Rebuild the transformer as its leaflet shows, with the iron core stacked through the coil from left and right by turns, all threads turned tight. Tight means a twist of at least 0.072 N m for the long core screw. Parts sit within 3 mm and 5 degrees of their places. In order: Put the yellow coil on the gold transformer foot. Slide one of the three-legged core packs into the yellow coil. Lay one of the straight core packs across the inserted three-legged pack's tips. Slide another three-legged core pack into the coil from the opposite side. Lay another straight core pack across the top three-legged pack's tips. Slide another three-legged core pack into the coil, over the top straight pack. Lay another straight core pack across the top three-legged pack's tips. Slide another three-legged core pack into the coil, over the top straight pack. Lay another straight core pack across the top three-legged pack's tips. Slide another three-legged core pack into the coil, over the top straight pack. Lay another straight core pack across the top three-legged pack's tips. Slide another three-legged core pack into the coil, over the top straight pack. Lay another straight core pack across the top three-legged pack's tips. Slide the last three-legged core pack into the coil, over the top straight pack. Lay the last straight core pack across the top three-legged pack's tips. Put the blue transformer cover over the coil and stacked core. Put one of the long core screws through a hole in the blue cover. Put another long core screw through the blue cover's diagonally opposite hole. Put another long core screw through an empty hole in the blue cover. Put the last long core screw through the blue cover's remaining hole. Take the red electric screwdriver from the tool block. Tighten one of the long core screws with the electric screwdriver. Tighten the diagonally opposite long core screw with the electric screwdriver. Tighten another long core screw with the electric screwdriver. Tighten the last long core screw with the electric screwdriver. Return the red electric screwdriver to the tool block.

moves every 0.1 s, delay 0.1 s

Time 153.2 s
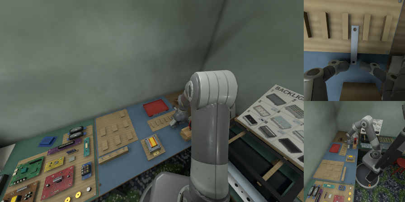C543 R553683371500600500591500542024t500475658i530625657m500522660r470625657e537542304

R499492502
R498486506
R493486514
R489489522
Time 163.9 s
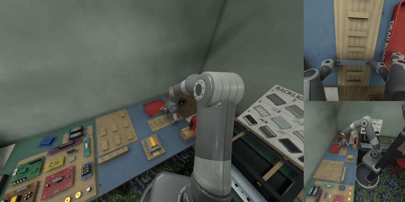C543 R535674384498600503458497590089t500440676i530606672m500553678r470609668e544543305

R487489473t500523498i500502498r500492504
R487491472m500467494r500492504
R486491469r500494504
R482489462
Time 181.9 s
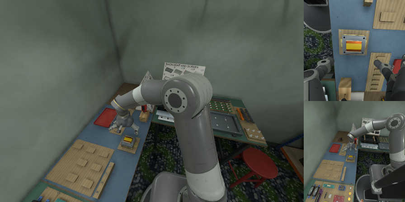C543 R454668350497600500404497527113t500431676i530625657m500567678r470623659e520542299

R503500514 B485500500
R503500513 B486500500
R503500513 B487500499
R503500513 B487500499
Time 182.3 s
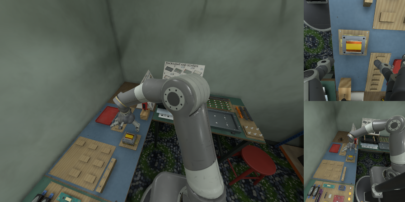C543 R455668356497600500404497527113t500431676i530625657m500567678r470623659e520544302

R503499513 B487500500
R502500511 B488500500
R502500511 B488500500
R502500511 B489500500
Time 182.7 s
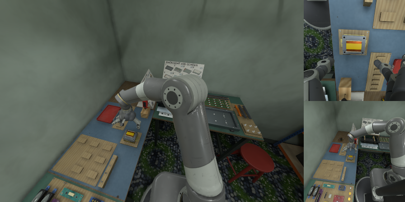C543 R456668361497600500404497527113t500431676i530625657m500567678r470623659e520546305

R502499509 B490500500
R502500509 B490500500
R502501509 B490500500
R502500508 B491500500
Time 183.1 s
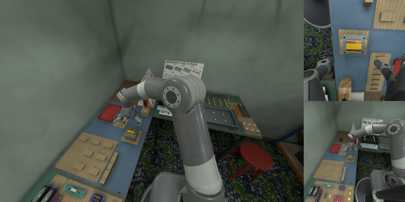C543 R457668366497600500404497527113t500431676i530625657m500567678r470623659e520547307

R502499508 B492500500
R502500507 B493500500
R501500506 B494500500
R501500506 B494500500
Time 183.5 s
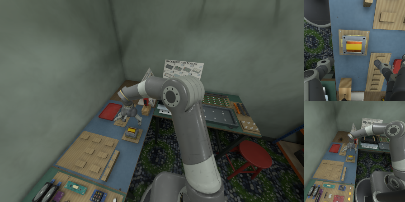C543 R457667369497600500404497527113t500431676i530625657m500567678r470623659e520549309

R502500505 B495500500
R502500504 B496500500
R501500504 B496500500
R501500503 B497500500
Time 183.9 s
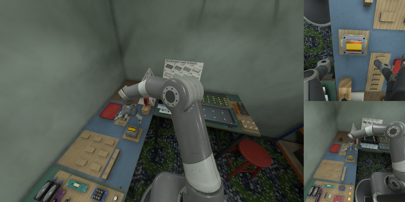C543 R458668371497600500404497527113t500431676i530625657m500567678r470623659e520549309

R500499501 B498500500
R500499502 B498500500
hold
R501500502
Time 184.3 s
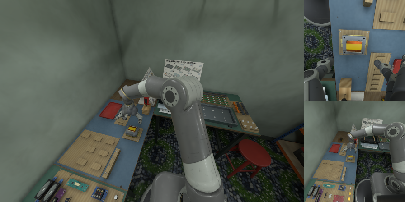C543 R458667372497600501404497527113t500431676i530625657m500567678r470623659e520550310

R502500503 B500500501
R501500503 B500500502
R500500501 B500500503
R501500501 B501500504
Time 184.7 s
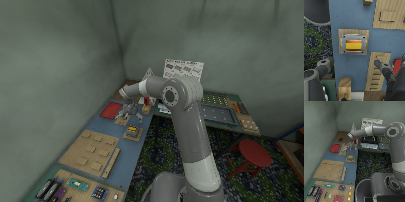C543 R458667373497600501404497527113t500431676i530625657m500567678r470623659e520550310

R502500501 B501500504
R504500502 B500500505
R505500502500501500500 B500500506
R504500501 B500500507
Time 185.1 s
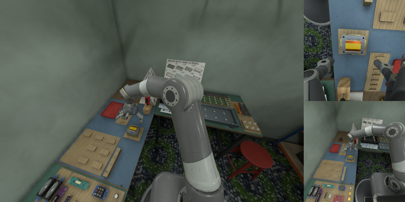C543 R460667374497600501404497527113t500431676i530625657m500567678r470623659e521550311

R505500503500501500500 B500500508
R507500503500502500500 B501500508
R508499503 B501500509
R509500505500502500500 B500500510
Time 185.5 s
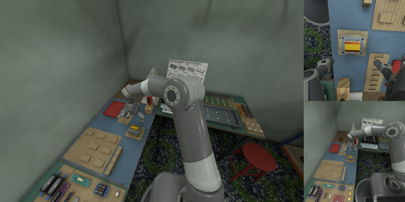C543 R463668375497600501404497529113t500431676i530625657m500567678r470623659e522550310

R508500504 B500500511
R508499504500502500500 B501500511
R510499505500502500500 B501500512
R512500505500502500500 B501500513
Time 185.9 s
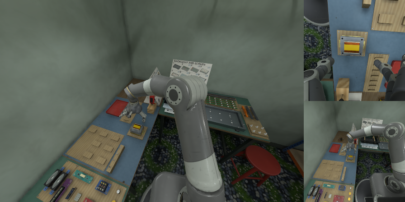C543 R467667377497600501405497532113t500431676i530625657m500567678r470623659e524549310

R512500504500502500500 B501500514
R512500505500503500500 B501500514
R514500506500503500500 B501500515
R515500506500503500500 B501500516
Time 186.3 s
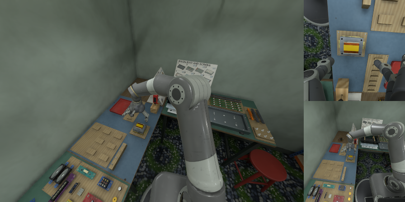C543 R472667379497600501407497536113t500431676i530625657m500567678r470623659e527549311

R515500506500503500500 B500500516
R516500506500503500500 B500500517
R517500506500503500500 B501500518
R517500506500503500500 B501500518
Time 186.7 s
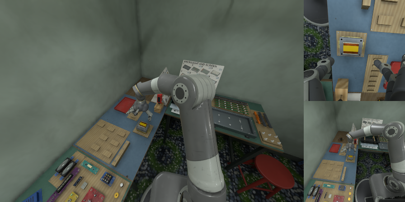C543 R480667382497600501409497540113t500431676i530625657m500567678r470623659e530548311

R518500506500504500500 B501500518
R518499505500504500500 B501500519
R519499506500503500500 B501500520
R520500506500503499500 B501500520
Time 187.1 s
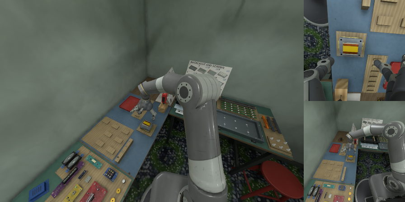C543 R488667384497600501411497545113t500431676i530625657m500567678r470623659e533547310

R520500505500504499500 B502500521
R521500505500504500500 B502500521
R522500506500504500500 B501500522
R523500505500505500500 B501500522
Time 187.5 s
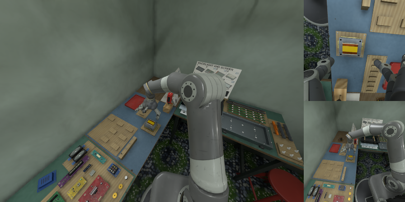C543 R497667387498600501414497551113t500431676i530625657m500567678r470623659e536547310

R522500504500505500500 B501500522
R523500504500504500500 B501500522
R524500504500504500500 B501500523
R524500504500505500500 B501500524
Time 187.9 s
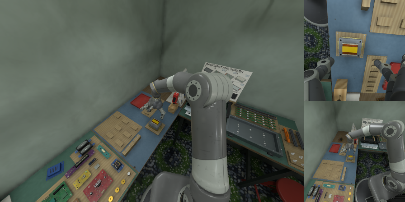C543 R507667389497600502418497557113t500431676i530625657m500567678r470623659e540546309

R524500503500505500500 B501500524
R525500503500504500500 B502500524
R525499502500504500500 B502500524
R526500502500505500500 B501500524
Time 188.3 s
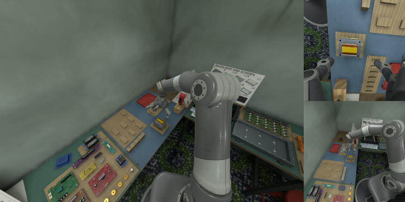C543 R519667390497600502422497562113t500431676i530625657m500567678r470623659e544545308

R526500501500505500500 B501500524
R526500501500505500500 B501500524
R526500501500505500500 B501500525
R526500500499505499500 B502500525
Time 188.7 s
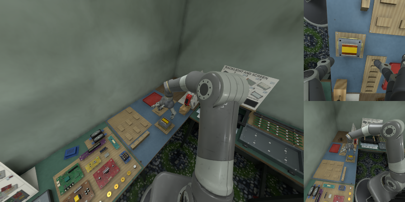C543 R530668390497600502427497568113t500431676i530625657m500567678r470623659e548545307

R526499500500505499500 B502500525
R527500500500505500500 B501500524
R527500498500505500500 B501500524
R527500498500505500500 B501500525
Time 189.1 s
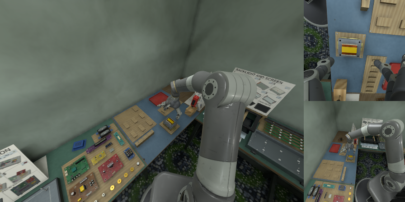C543 R542667390498600502433497574113t500431676i530625657m500567678r470623659e552544306

R526500498500504500500 B501500525
R526500497500504500500 B502500524
R526500496500505500500 B502500524
R526500496500505500500 B501500524
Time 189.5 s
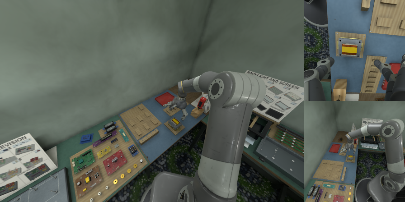C543 R553667389498600502437497578113t500431676i530625657m500567678r470623659e555544305

R526500496500505500500 B501500524
R525499495500505500500 B501500524
R525500495500505500500 B501500523
R525500494500505500500 B501500523
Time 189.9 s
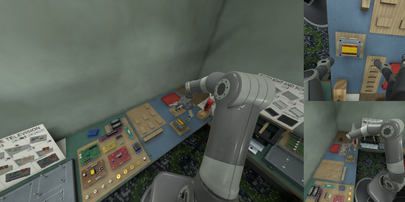C543 R565667387498600503444497583113t500431676i530625657m500567678r470623659e559543303

R525500494500505500500 B502500523
R524500494499504499500 B502500523
R524500494499504499500 B501500522
R523500493500505500500 B501500522
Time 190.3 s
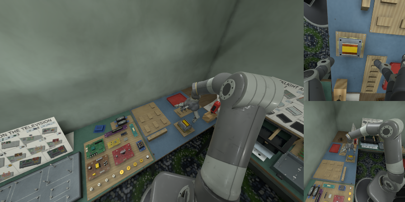C543 R576668384498600502450498587113t500431676i530625657m500567678r470623659e562543301

R523500492500505500500 B501500521
R522500492500504500500 B501500521
R521500492500504500500 B501500520
R521500492500504500500 B501500520
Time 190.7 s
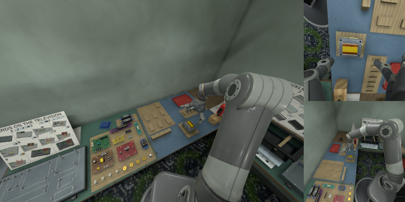C543 R586667380498600502457497590113t500431676i530625657m500567678r470623659e566543300

R520500492500504500500 B501500519
R520500492500504500500 B501500519
R519500491500504500500 B501500519
R519500491500504500500 B501500518
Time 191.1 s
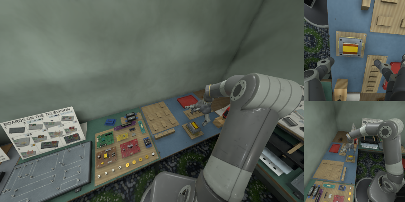C543 R595668377498600503462497593113t500431676i530625657m500567678r470623659e568543298

R518500492500504500500 B501500517
R517500492500504500500 B501500516
R516500492500503500500 B501500516
R516499492500503500500 B501500515
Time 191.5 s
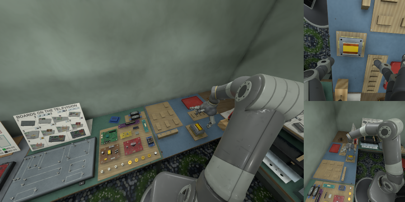C543 R603668373498600503468497595113t500431676i530625657m500567678r470623659e571543296

R515499492500503499500 B501500515
R514500492500503499500 B501500514
R514500492500503500500 B501500513
R514500492500503500500 B500500512
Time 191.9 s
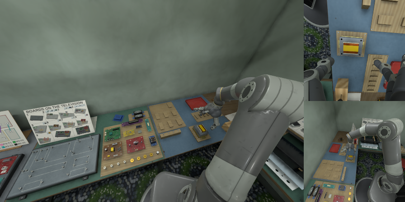C543 R610667369499600503472497596113t500431676i530625657m500567678r470623659e573542295

R513500493500503500500 B500500512
R511500493500502500500 B501500511
R510500494500502500500 B501500510
R510500494500502500500 B500500509
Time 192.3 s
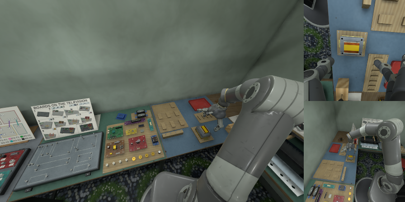C543 R615668366499600503476497597113t500431676i530625657m500567678r470623659e574542294

R509499493500502500500 B500500509
R508499494500502500500 B501500508
R508500496500502500500 B501500507
R508501496 B500500506
